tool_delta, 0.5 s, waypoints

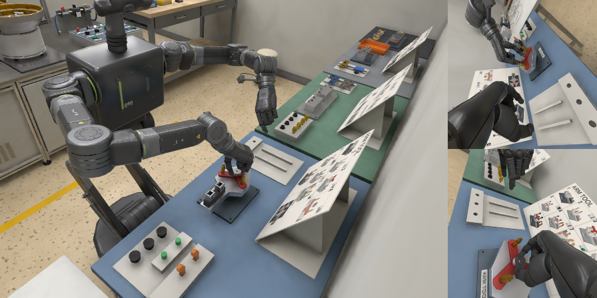R 92 657 701, -1 100 0, 95 0 31, 12, tips 13 28 124, 16 65 125, 7 44 67, -10 40 59, -21 40 54. L 211 609 903, 39 91 -15, 36 0 93, 29, tips 15 -16 125, 15 -77 125, 7 -43 74, -10 -40 66, -22 -39 59. Base. Camera 1613, 5 63 78, 100 -7 0

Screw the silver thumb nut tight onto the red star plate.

R501500500499500615488t504516496i502483495m500500496r500501498l500501497 L500500500500500500501t500500500i500500499m500499500r500501500l500500500 B500500500
